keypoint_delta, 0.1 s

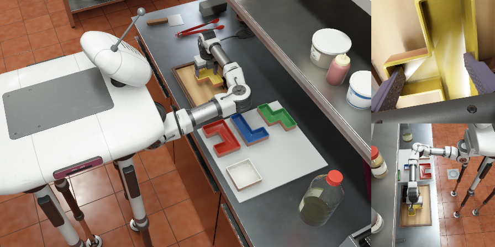R 90 1290 1296, 0 100 0, 93 0 38, 82. Base. Camera 1352, -1 79 61, 100 1 0

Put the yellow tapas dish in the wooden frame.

R501512500494500499505500503 B500500500
